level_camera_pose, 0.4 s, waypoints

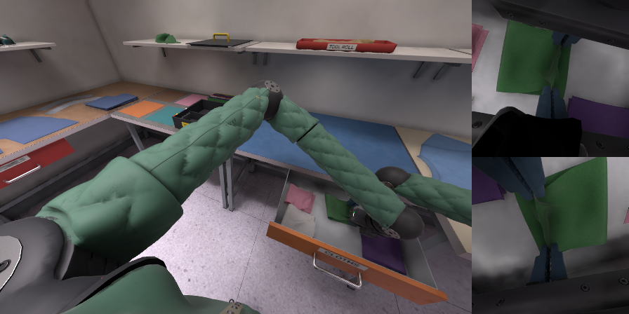R 491 597 379, -5 98 20, -90 -13 42, 4. L 452 598 298, 7 90 44, 90 13 -43, 2. Base. Camera 1262, -1 65 76, 100 1 0
R623649345495598520410487542004 L613650324507590544590513457002 B500500500

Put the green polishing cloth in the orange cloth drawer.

R623650345496598520410487542005 L614650324508590543590512457000
